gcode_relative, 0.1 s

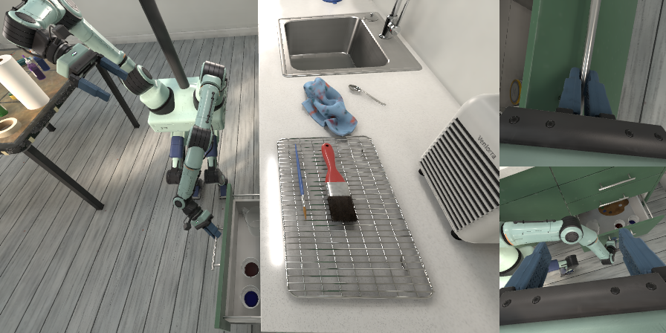R 279 -35 861, 11 74 -66, 99 -14 0, 94. L 477 165 204, 49 62 -61, 0 -70 -71, 12. Camera 867 396 1222, -61 -7 -79, -2 100 -7

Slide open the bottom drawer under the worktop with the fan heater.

T2 G91 G1 X-0.3 Y-18.2 Z0.0 A0.0 B0.0 C0.0 S0.0
